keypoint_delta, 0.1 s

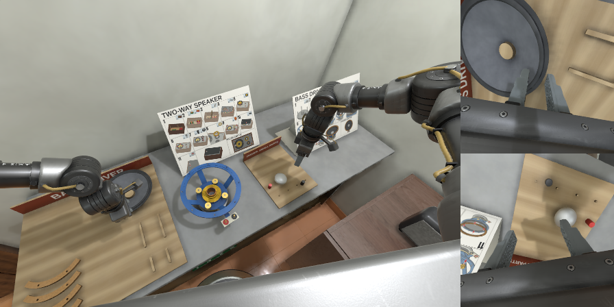R 290 630 472, 0 100 0, -50 0 -87, 70. L -379 672 276, -16 95 27, 48 31 -82, 26. Base. Camera 763, 0 79 61, 100 0 0

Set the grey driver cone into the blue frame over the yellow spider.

R500500500 L500518501 B500500500
